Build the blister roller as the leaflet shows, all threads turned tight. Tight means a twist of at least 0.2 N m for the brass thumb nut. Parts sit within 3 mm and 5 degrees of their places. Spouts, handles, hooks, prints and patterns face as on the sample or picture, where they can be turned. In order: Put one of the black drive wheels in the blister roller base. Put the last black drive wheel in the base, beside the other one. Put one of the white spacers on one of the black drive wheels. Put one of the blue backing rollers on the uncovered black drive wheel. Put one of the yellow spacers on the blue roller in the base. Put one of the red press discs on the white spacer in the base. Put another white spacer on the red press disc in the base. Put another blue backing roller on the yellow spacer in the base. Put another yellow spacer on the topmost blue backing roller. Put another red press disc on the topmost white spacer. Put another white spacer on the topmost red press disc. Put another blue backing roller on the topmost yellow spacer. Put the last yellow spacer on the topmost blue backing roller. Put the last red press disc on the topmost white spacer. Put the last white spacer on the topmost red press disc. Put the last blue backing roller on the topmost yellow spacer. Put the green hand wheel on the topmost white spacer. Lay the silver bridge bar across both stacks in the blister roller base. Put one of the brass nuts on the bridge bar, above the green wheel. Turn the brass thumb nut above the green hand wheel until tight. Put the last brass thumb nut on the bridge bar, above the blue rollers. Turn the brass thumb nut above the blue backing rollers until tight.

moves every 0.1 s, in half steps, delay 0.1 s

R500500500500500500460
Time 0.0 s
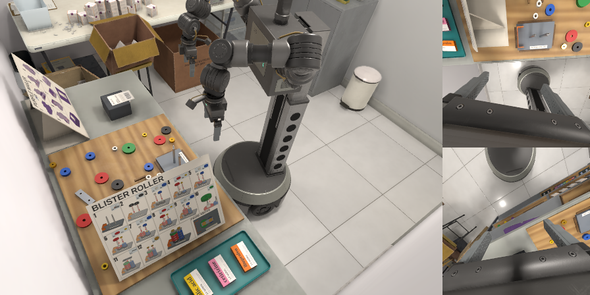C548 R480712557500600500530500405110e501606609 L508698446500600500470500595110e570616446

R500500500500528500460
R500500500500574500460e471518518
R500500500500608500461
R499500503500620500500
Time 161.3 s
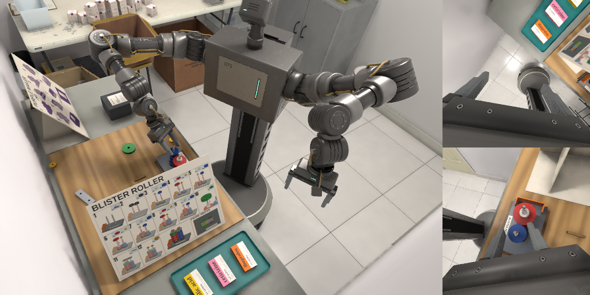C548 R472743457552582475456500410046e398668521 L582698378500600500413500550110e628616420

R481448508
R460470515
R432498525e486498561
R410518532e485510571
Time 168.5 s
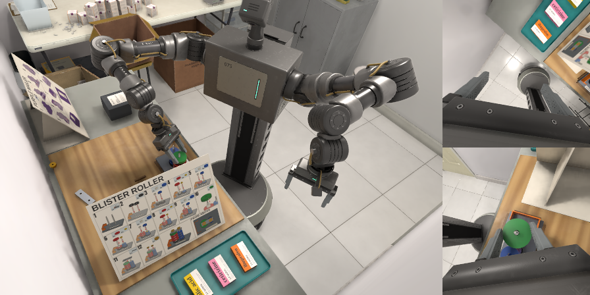C548 R479744447551582475456500410055e403668509 L582698378500600500413500550110e628616420

hold
R500500500500500500510
hold
hold
hold
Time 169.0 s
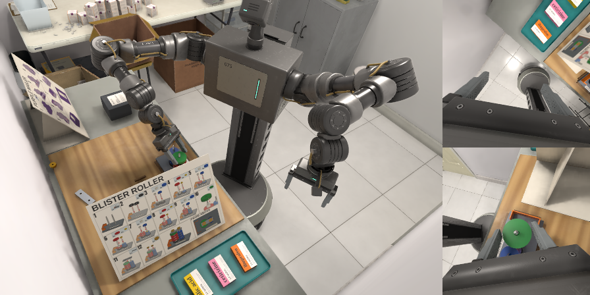C548 R479744447551582475456500410065e403668509 L582698378500600500413500550110e628616420

R501496502
R501482502
R500468500
R496456498500502500500
R488452493500506500539
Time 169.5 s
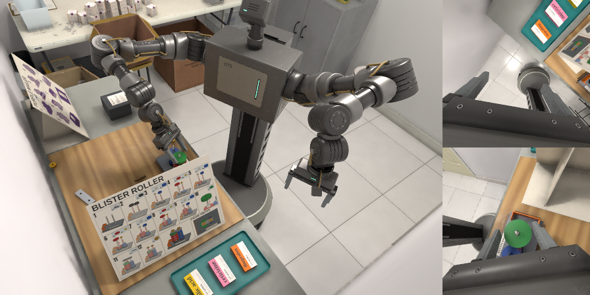C548 R479741447551582475456500410065e403666509 L582698378500600500413500550110e628616420

R469464487501518502500e496470519
R448484480502528503500e496482519
R431500474503536505500e493490522
R426508470503538505500
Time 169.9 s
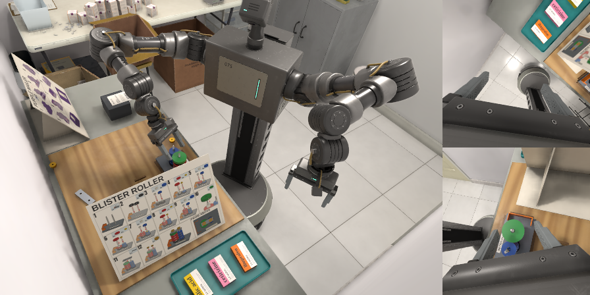C548 R474735445547583470447500415080e402661513 L582698378500600500413500550110e628616420

R423510468503542505500
R424512470505542504500
R424514470505542504500
R425516471505540504500
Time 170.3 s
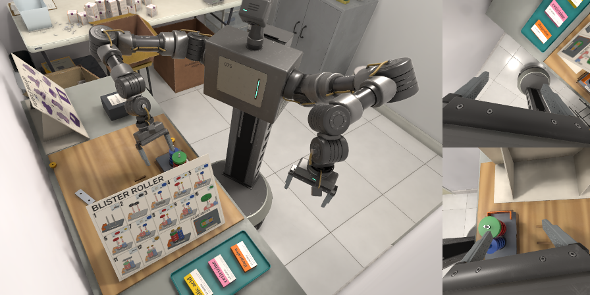C548 R459736439535585461425500433104e401661516 L582698378500600500414500550110e628616420

R422518471505540504500
R424518470505540504461
R424518470505542504500e505498487
R425520471505542504500
